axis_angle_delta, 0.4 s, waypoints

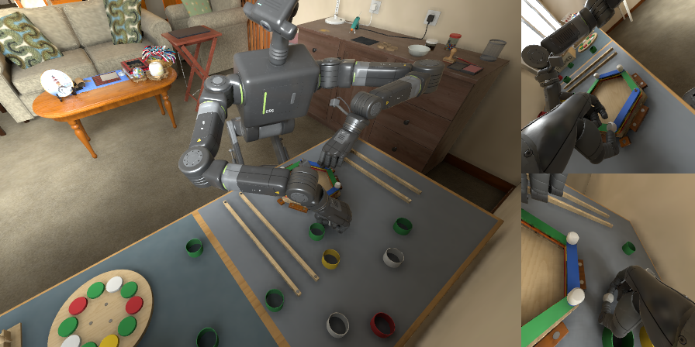R 603 -18 -2, 0 0 -100, 33 94 0, 5, tips 18 32 106, 18 60 108, 7 45 62, -10 43 56, -22 42 51. L 412 73 49, 0 0 -100, -35 94 0, 13, tips 17 -27 107, 18 -67 108, 7 -43 74, -10 -40 66, -22 -39 59. Base. Camera 940 -333 637, -68 20 -70, 31 95 -3

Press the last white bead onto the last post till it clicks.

right position: 0.0 0.0 0.0; gripper: 0.0; thumb: -0.1 0.5 -0.2; index: 0.1 -0.8 -0.4; middle: 0.0 0.0 0.0; ring: 0.0 0.0 0.0; little: 0.1 -0.1 0.0
left position: -0.1 0.1 -1.1; gripper: 1.3; thumb: 0.0 0.0 0.0; index: 0.0 0.1 0.1; middle: 0.0 0.1 -0.1; ring: 0.0 0.0 0.0; little: 0.0 0.0 -0.1
base: 0.0 0.0 0.0
